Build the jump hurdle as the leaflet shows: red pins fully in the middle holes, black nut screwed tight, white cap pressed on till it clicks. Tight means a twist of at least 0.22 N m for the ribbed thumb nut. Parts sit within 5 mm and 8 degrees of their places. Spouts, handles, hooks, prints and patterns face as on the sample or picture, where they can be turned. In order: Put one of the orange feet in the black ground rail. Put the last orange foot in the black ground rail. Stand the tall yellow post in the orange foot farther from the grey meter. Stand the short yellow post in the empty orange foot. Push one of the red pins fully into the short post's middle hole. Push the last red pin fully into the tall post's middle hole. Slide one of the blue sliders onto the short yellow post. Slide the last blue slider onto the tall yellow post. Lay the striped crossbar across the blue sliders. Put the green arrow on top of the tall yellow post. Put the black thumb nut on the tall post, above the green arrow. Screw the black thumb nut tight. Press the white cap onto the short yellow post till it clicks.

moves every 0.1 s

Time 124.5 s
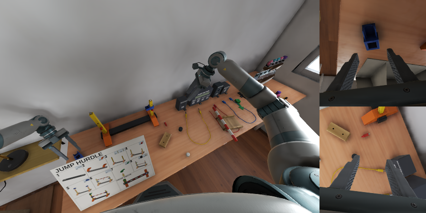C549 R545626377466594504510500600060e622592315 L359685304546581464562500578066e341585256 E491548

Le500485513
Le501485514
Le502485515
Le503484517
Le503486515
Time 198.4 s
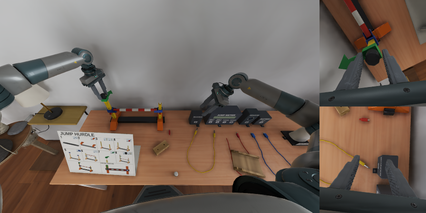C549 R569643359462593504509500600060e647584288 L402629380500600499472499404045e367554302 E491548

L500499499500430500500
L500499499501430501500
Re498501503 L499499499501430501500e503498502
L499499499500430500500
L499499499500430500500
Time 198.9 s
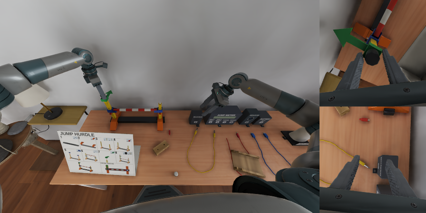C549 R570643359462593504509500600060e647583288 L403628380500600499566499425045e368554302 E491548

L499499499500430500500
L500499499501430500500
L499499499501430500500e502497502
L499499499501430500500
L499499499500430500500
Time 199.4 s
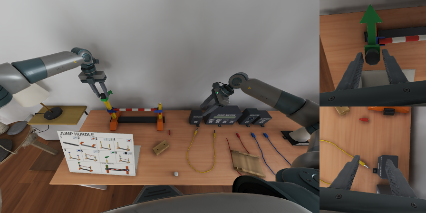C549 R570642359462593504509500600060e647583288 L403628380501600500599500515045e367552302 E491548

L499499498500430500500
L499499498500430500500
L499499498500430500500
L499499499500430500500
L499499499500430500500
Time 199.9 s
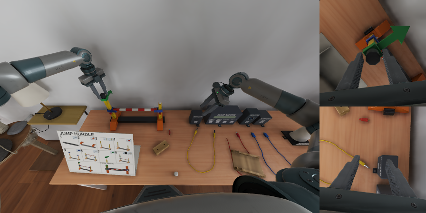C549 R570642359462593504509500600060e647583288 L402628380501600500549500587045e367552302 E491548

L499499499500430500500
L500499498500430500500e504496504
L500499498500430500500
L500499498500442500500
L499500498500463500500
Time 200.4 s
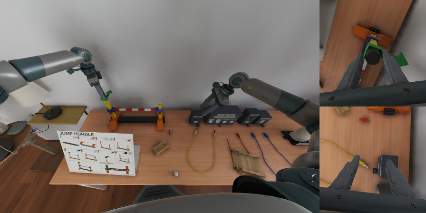C549 R570642359462593504509500600060e647583288 L402628380500600500453500588045e367550302 E491548

hold
hold
L499499498500499500460
L500499498500500500460
L500499499500500500467
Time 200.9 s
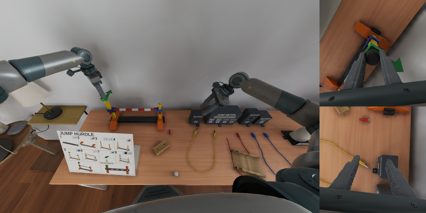C549 R570642359462593504509500600060e647583288 L402628380500600500434500575031e367550302 E491548

hold
L499499499500512500500
L499499499500533500500
L499499499500553500500
L500499499500564500500
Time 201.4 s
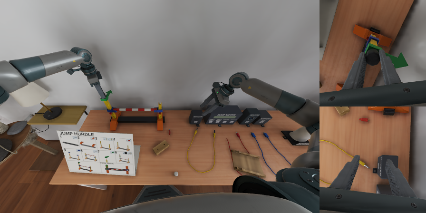C549 R570642359462593504509500600060e647583288 L402628380500600500459500591031e367551302 E491548

L500499499500568500500
L500499499500570500500
L500499499500570500500
L500499499500570500500e504501504
L500499498500570500500
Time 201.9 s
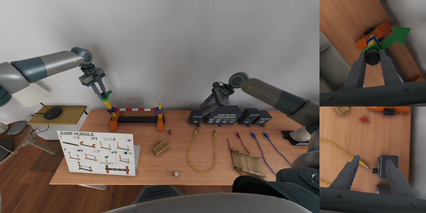C549 R570642359462593504509500600060e647583288 L402628380500600500554500584031e367552302 E491548

L500499498500570499500
L500499498500570499500
L500499498500570500500
L500499498499570500500
L500499498499570500500
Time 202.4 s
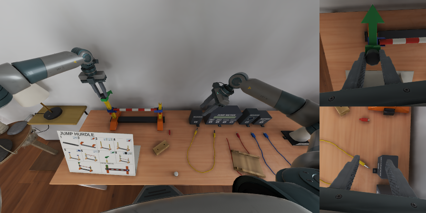C549 R570642359462593504509500600060e647583288 L403628380500600500600500500031e367553302 E491548

L500499498499570500500
L500499498499570500500e504500503
L499499498499570500500
L499499498499570500500
L499499498499570500500
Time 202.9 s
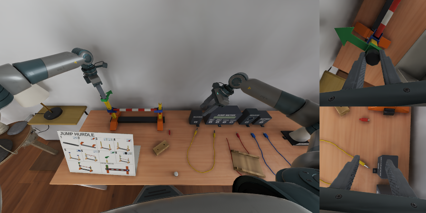C549 R570643359462593504509500600060e647583288 L403629380500600500562500421031e367554302 E491548

L499499498499570500500
L499499498499570500500
L499499498499570500500
L499499498499570500500
L499499498499570500500
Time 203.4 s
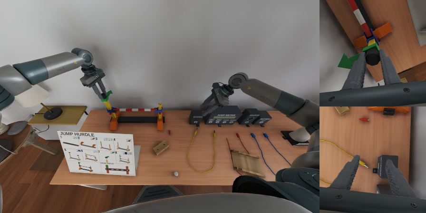C549 R570643359462593504509500600060e647583288 L403629380500600500457500410031e367555302 E491548

L499499498499571500500e502500502
L499499498499570500500
L499499498500570500500
L499499498500570500500
L499499498500558500500
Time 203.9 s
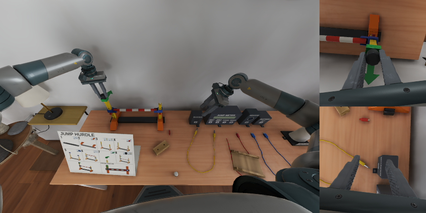C549 R570643359462593504509500600060e647583288 L402629380500600500401500488031e367556302 E491548

L499499498500537500500
hold
hold
hold
hold
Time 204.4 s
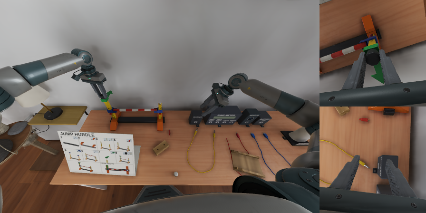C549 R570643359462593504509500600060e647583288 L402629380500600500402500520031e367556301 E491548

L500499499500500501514
hold
hold
hold
L499499498500496500500
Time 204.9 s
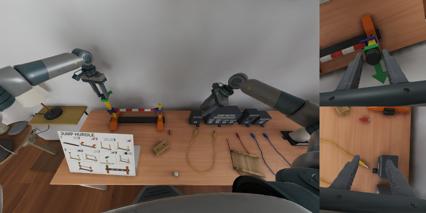C549 R570643359462593504509500600060e647583288 L402629380499600500402499520045e367556302 E491548

L499499498500478500500
L499499498500456500500
L500499498500440500500e503499504
L500499499500433500500
L500499499500431500500
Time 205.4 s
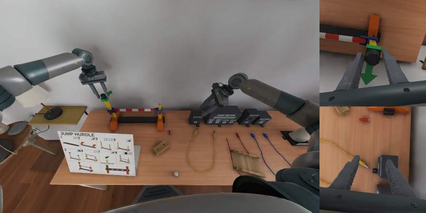C549 R570643359462593504509500600060e647583288 L402629380499600499407499463045e367555302 E491548

L500499499501431500500
Re499502502 L500499499501430500500e503499502
L500499499501430500500
L500499499500430500500
L500499499500430500500
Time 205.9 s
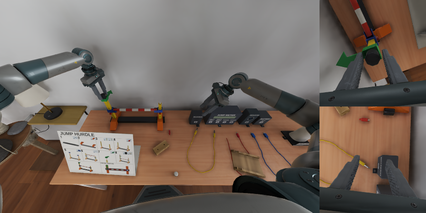C549 R570643359462593504509500600060e647583288 L403629380499600499472499404045e368554302 E491548

L500499499500430500500
L500499499501430500500
Re498501503 L499499499501430500500e502498502
L499499499501430500500
L499499499500430500500
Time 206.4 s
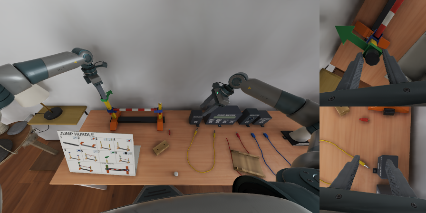C549 R570643359462593504509500600060e647583288 L403629380500600499566499425045e368554302 E491548

L499499499500430500500
L499499499500430500500
L499499499501430500500
L499499499501430501500e503498503
L499499499500430501500
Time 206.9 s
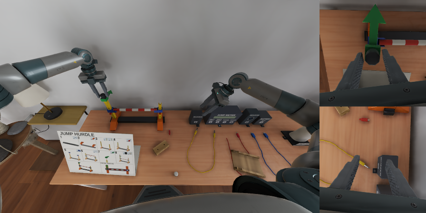C549 R570643359462593504509500600060e647583288 L402629380500600500597500525045e367553302 E491548

L499499498500430500500
L499500498500430500500
L499500498500430500500
L499499498500430500500e503498503
L499499498500430500500
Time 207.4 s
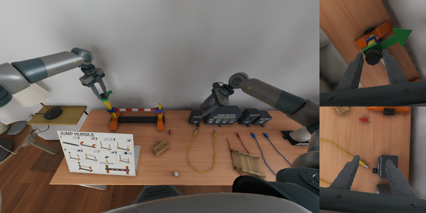C549 R570643359462593504509500600060e647583288 L402628380500600500540500592045e367553302 E491548

L500499498500430500500
L500499498500430500500
L500499499500434501500
L499499499500453501500
L499499499500474500500
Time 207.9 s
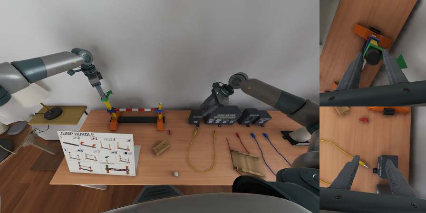C549 R570643359462593504509500600060e647583289 L402629380500600500446500584045e367552302 E491548

hold
L500499498501497500460
L500499498500500500460
L500499498500500500468
hold
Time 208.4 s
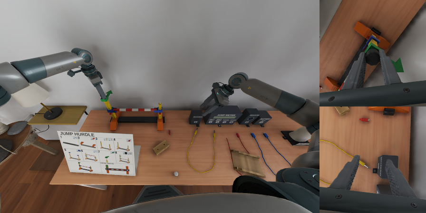C549 R570643359462593504509500600060e647583288 L402629380500600500434500575031e367552302 E491548

L499499499500504500500
L499499499500523500500
L499499499500544500500e502500501
Re497506502 L500499499500560500500
L500499499500567500500
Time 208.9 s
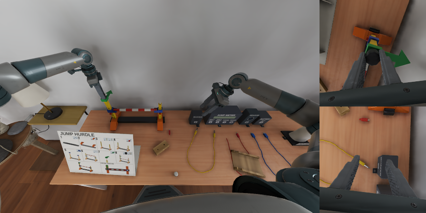C549 R570643359462593504509500600060e647583288 L402629380500600500459500591031e367552302 E491548

L500499499500569500500
L500499499500570500500
L500499499500570499500
L500499498500570499500
L500499498500570499500e503501503
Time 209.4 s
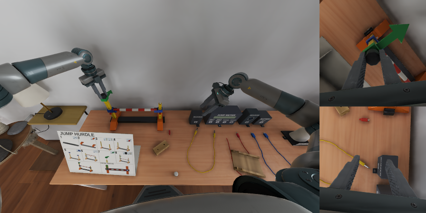C549 R570643359462593504509500600060e647584288 L402629380500600500554500584031e367553302 E491548

L500499498500570499500
L500499498499570500500
L500499498499570500500
L500499498499570500500
L500499498499570499500
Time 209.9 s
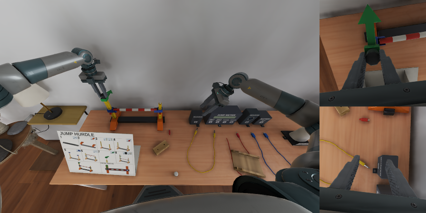C549 R569643359462593504509500600060e647584288 L403629380500600500599500489031e367553302 E491548

L500499498499570499500
L500499498499570499500
L500499498499570500500e504501503
L500499498499570500500
L500499497499570500500
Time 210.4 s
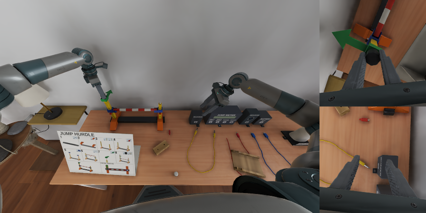C549 R570643359462593504509500600060e647584288 L403629380500600500553500415031e367554302 E491548

L499499497499570500500
L499499498499570500500
L499499498499570500500
L499499498499570500500
L499499498499570500500e503500503
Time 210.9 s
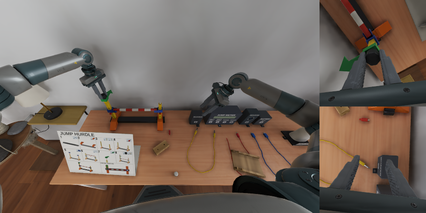C549 R570643359462593504509500600060e647584288 L403629380500600500448500415031e367555302 E491548

L499499498499570500500
L499499498499570500500
L499499498499570500500
L499499498499567500500
L499499498500548500500
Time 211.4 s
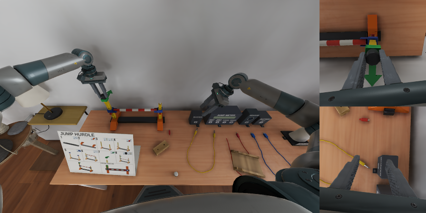C549 R570643359462593504509500600060e647584288 L403629380500600500400500498031e367556302 E491548

L499499498500526500500
hold
hold
hold
hold
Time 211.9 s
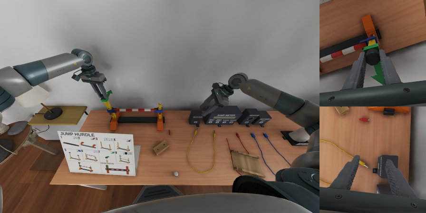C549 R570643359462593504509500600060e646584288 L402629380500600500402500521031e367556302 E491548

L499499499500500500514
hold
hold
hold
L500499498500489500500
L500499498500468500500
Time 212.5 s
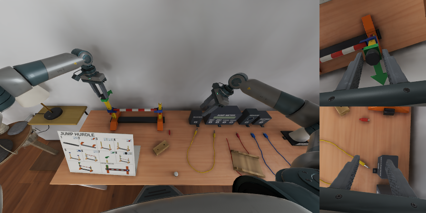C549 R570643359462593504509500600060e646584288 L402629380500600500402500520045e367556302 E491548

Re499502502 L500499498500448500500e504497504
L500499498500437500500
L500499499500433500500
L500499499500432500500
L500499499500432500500
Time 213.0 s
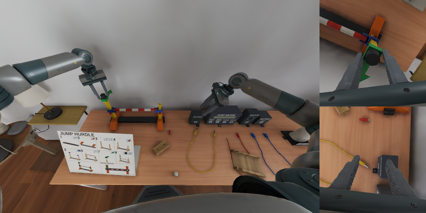C549 R569643359462593504509500600060e647583288 L402629380500600500421500439045e367555302 E491548

L500499499500432500500
L500499499500443500500
L499499499500464500500
hold
hold
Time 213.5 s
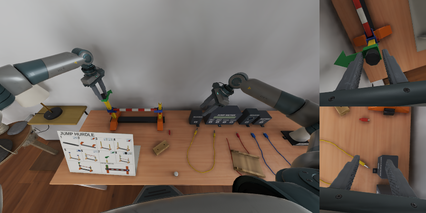C549 R570643359462593504509500600060e647583288 L403629380500600499478499402045e367555302 E491548

L500499498500499500460
L500499498500500500460
L500499498500500500467
hold
L499499499500512500500
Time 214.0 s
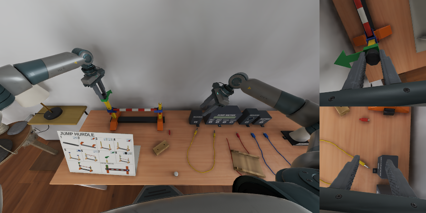C549 R570643359462593504509500600060e647583288 L403629380500600499480499402031e367555302 E491548

L499499499500532500500
L499500499500551500500
L499500498500562500500
L499500498500554500500e501500502
L499499498500535500500
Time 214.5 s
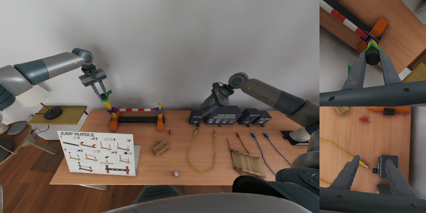C549 R570643359462593504509500600060e647584288 L402629380499600499426499433031e367555302 E491548

hold
hold
hold
hold
L500499499500499500500
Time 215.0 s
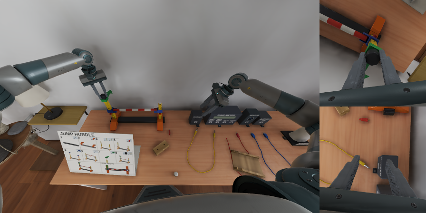C549 R569643359462593504509500600060e647584288 L402629380499600500418499443031e367555302 E491548

L500499499500495500500
hold
L500499498500496500525
hold
hold
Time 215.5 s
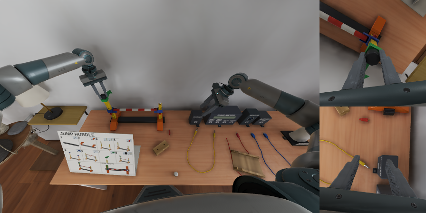C549 R570643359462593504509500600060e647584288 L403629380499600499421499439031e367555302 E491548

hold
L499500499
hold
hold
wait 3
R499496499 L499496498
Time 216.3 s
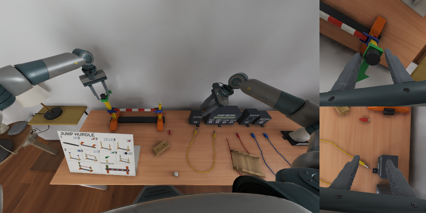C549 R570643359462593504509500600060e647584288 L403629380499600499421499439056e367555302 E491548

R499490499e498495503 L499490498e502491502
R499481499e498487503 L499481499e502483502
R500472498e498479503 L500472499e502476502
R500469498e498476503 L500469498e502474502
R500471498e498476503 L500471498e502475502
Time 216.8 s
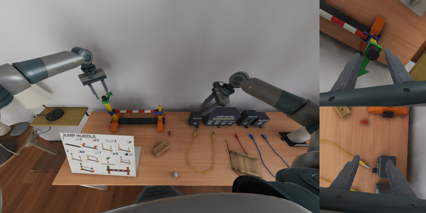C549 R570641359462593504509500600060e647582288 L402628380499600499421499439056e367553302 E491548

R499474499e497477503 L499474498e502476502
R499477499e497477503 L499477499e502477502
R499482500e497481502 L499483499e503481502
L500490499
hold
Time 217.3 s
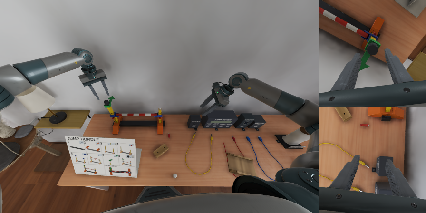C549 R569642359462593504509500600060e646583288 L402629380499600499421499439056e367554302 E491548

hold
hold
R495507494500501500500 L499494491502500498500
R490517488499502499500 L498489482505500495500
R483531480498504496500 L498483473509500491500
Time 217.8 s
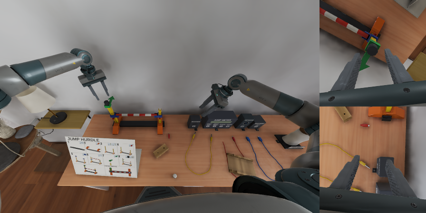C549 R568646358462593504510500599060e646585287 L402628377501600501421501439056e364554299 E491548

R478540476497506493500 L499479468512500488500
R475547472496509490500 L499478466513500486500
R473551471496512489500 L499478468513500486500
R474553470496514488500 L499481472510500489500
R474554468496514487500 L500484477507500492500
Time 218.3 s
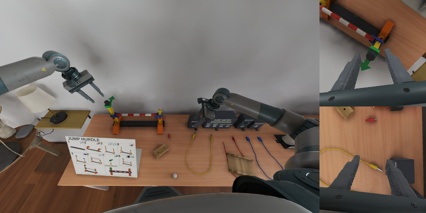C549 R559665348475597503524503597060e641596291 L402620366518597519423525441056e347555279 E491548

R474552466496514487500 L501490484
R473549463497515487500
R473544458497515487500
R473539454498514487494 L500499498
R472533449499510490500
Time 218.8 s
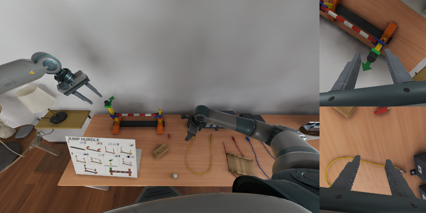C549 R548685332494600500544502590054e628613294 L402618362522595521424530442056e344555274 E491548

R472528445499507493500
R472521441
R472515439
R473510438
R474507437
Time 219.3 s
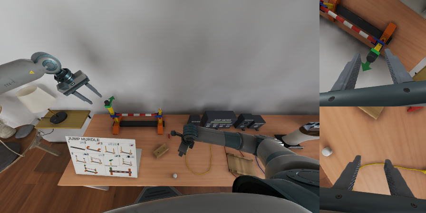C549 R536694308500600500549500587054e618627290 L402618362522595521424530442056e344555274 E491548

R475505436
R475505436
R477508439500500500500
R479511446
R485515461
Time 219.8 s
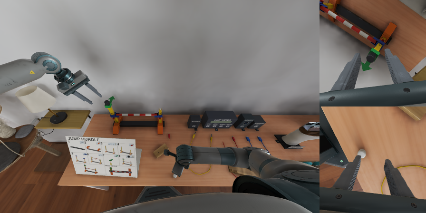C549 R526698283500600500549500587054e610639280 L402618362522595521424530442056e344555274 E491548

R491516476
R497513489
hold
hold
hold
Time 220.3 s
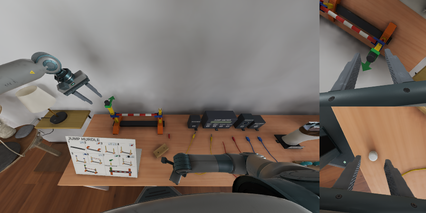C549 R523702278500600500549500587054e607642277 L402618362522595521424530442056e345555274 E491548

hold
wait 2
R502500499 L502499499
Re502498504
R502500500
L502498499
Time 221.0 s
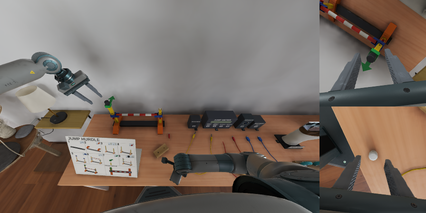C549 R524702278500600500549500587054e608641277 L402618362522595521424530442056e345555274 E491548

hold
hold
R501500499
R501501499
R501508499
R500516500
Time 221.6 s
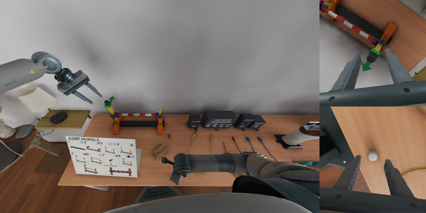C549 R524704278500600500549500587054e608641277 L403617362522595521424530442056e345555274 E491548

R500524500
R500528499
R501526499
R501521499
R501513499
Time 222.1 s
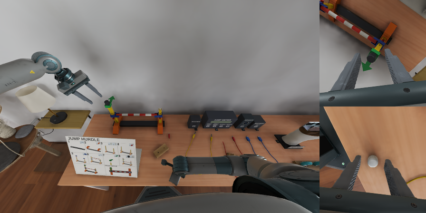C549 R523714278501600500549500587054e608642275 L403617362522595521424530442056e345555274 E491548

hold
hold
R500500500501500501460
R501500500501500500460
R501500499500500500460
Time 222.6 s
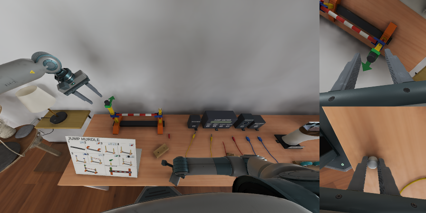C549 R523715278500600500549499587023e608643274 L403617362522595521424530442056e345555274 E491548

R501500499500500500490
R501500499500500500490
R501500500500500500490
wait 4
R500490500
R500480503
R499470515500498500500 L501499499
